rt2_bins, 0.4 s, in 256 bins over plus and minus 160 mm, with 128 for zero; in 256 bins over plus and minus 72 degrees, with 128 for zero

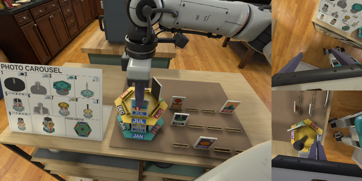R 389 -169 1034, 0 0 -100, -84 54 0, 5. L 403 362 1175, 0 0 -100, 0 -100 0, 128. Base. Head -26 44. Camera 144 -36 1349, 65 -32 -69, -44 -90 0

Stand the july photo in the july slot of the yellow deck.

0 128 128 128 128 128 128 219 128 128 128 128 128 128 0 128 128 128 128 128
